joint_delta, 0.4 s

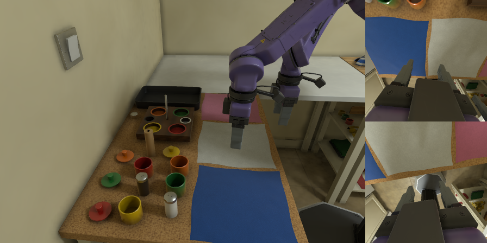R joints 127 -16 56 85 -24 -68 73, 391 139 106, 0 0 -100, 35 -94 0, 65. L joints 144 -12 -25 106 47 -57 -10, 482 345 127, -1 0 -100, 19 -98 -1, 65. Torso joints 728. Base. Camera 364 887 532, 40 -73 -55, -89 -46 -3

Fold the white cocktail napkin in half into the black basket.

R427471517400472441514491 L422498577361464482698491
